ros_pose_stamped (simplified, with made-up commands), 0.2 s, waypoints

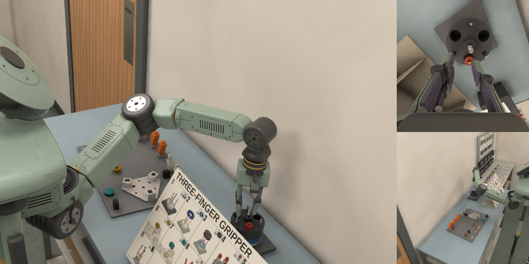R 709 -186 156, 0 0 -100, 82 -57 0, 31. Base. Camera -15 -936 1014, 49 70 -52, 84 -53 9
pose: {position: {x: 0.7093, y: -0.1859, z: 0.1556}, orientation: {x: 0.887, y: 0.462, z: -0.001, w: 0.001}}
gripper: {position: 0.0310}
base: {forward: 0.0000, left: 0.0000, turn_left: 0.000}

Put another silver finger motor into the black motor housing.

pose: {position: {x: 0.6929, y: -0.1312, z: 0.1811}, orientation: {x: 0.884, y: 0.467, z: -0.003, w: -0.002}}
gripper: {position: 0.0321}
